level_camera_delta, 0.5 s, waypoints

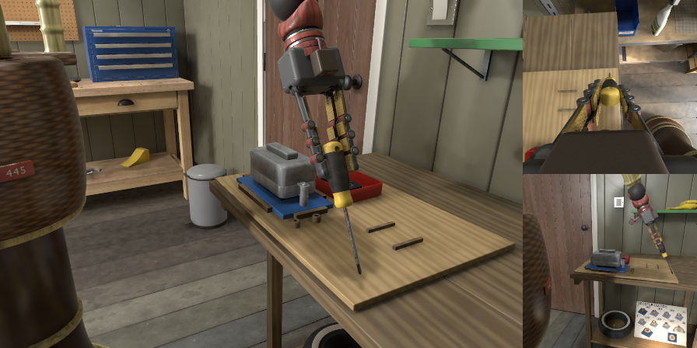R 110 184 554, 21 88 -42, -90 0 -44, 31. Base. Camera 377, 0 34 94, 100 0 0

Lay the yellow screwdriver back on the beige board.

R490540515498500499497 B500500500
